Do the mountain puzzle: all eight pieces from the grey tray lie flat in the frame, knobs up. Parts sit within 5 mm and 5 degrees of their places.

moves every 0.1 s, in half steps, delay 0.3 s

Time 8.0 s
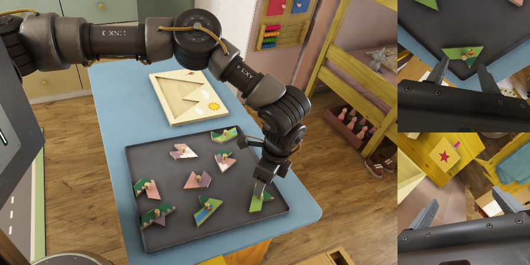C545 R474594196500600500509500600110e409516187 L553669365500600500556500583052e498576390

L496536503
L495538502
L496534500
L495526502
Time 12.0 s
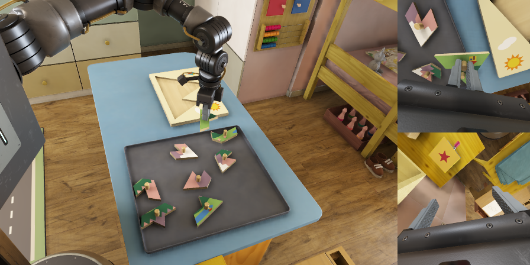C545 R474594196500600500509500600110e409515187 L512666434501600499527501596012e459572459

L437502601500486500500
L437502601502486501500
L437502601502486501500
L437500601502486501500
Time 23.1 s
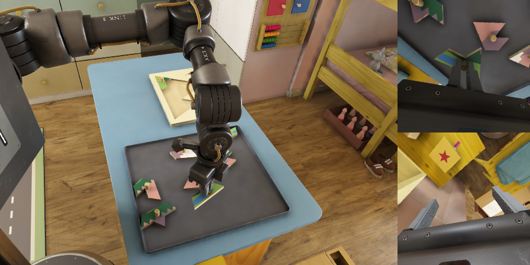C545 R474594196500600500509500600110e409515187 L513667361500600500558500582012e493575413

L469500608502560501500e450494578
L468502607500560500500e444498577
L468502607500560500500
L469502608501560498500
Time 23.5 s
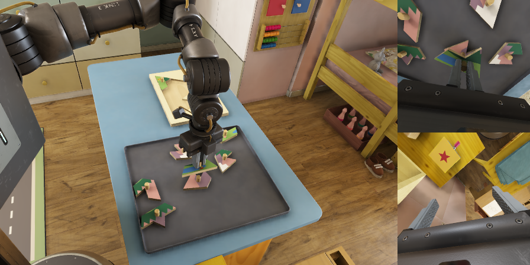C545 R474594196500600500509500600110e409515187 L507666382500600500585500553012e485571431

L468502609503560499500
L469502608502560501500
L469500608500562500500
L469500608500560500500e428506551
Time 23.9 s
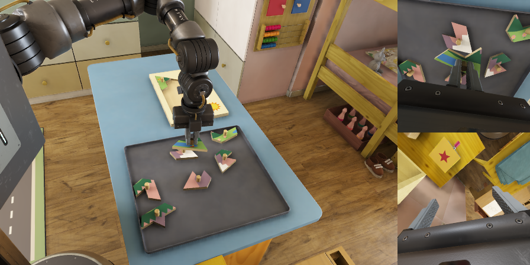C545 R474594196500600500509500600110e409515187 L501666404501600500599499514012e471571449

L468500609501560498500e430506543
L469502608503560499500
L469502608503560499500
L469502608500560500500
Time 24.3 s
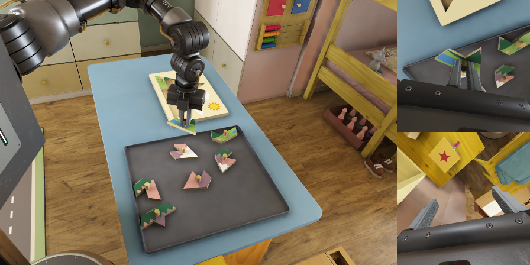C545 R474594196500600500509500600110e409515187 L496666426500600500596500472012e454573462

L469504603500558500500
L475510588502550501500
L479518570503542499500
L488524543501526498500
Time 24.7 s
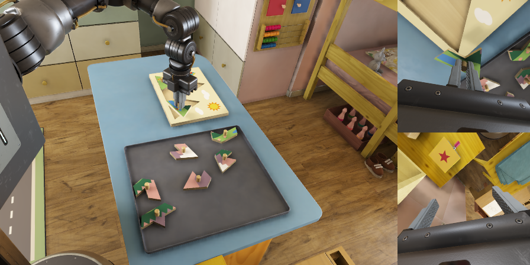C545 R474594196500600500509500600110e409515187 L490666447500600499577499436012e437576471

L494526522501514498500
L496520507
L497514501
hold
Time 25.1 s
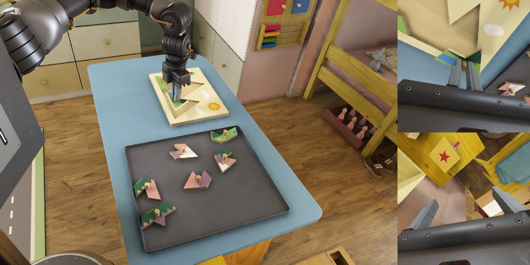C545 R474594196500600500509500600110e409515187 L487670460501600500559499419012e429580474

hold
hold
L497508501
L499516502500498500500
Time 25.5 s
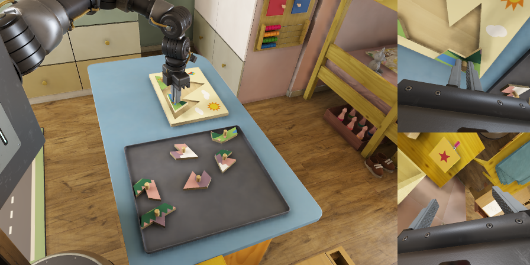C545 R474594196500600500509500600110e409515187 L486672460501600500558500418012e429580474

L500524500
L498526499
L498524499
L497518501e521508495
L497512501e518508495
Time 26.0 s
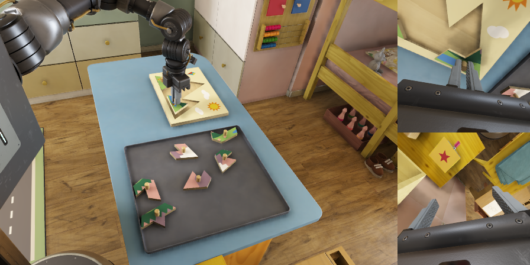C545 R474594196500600500509500600110e409515187 L487674460501600500558500419012e430580473

L496510500
L496512498
L497512496
L497510496
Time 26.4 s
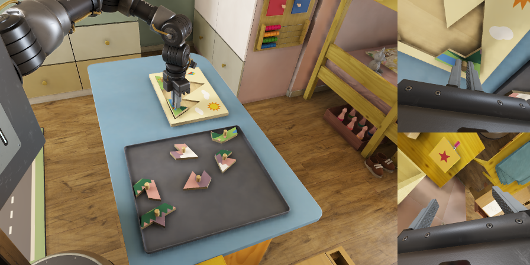C545 R474594196500600500509500600110e409516187 L486678460501600500558500419012e431582473

L497508496
hold
hold
hold
